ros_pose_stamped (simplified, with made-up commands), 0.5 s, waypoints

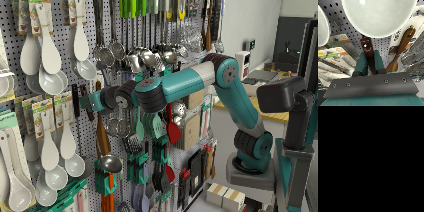R 764 138 1394, 90 -31 -30, -32 -95 1, 20. Camera 296 912 1717, 26 -89 -36, -96 -28 0
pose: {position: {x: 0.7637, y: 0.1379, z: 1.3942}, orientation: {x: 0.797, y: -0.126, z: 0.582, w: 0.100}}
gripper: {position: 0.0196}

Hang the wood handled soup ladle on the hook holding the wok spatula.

pose: {position: {x: 0.7759, y: 0.1346, z: 1.3913}, orientation: {x: 0.732, y: -0.118, z: 0.662, w: 0.110}}
gripper: {position: 0.0000}
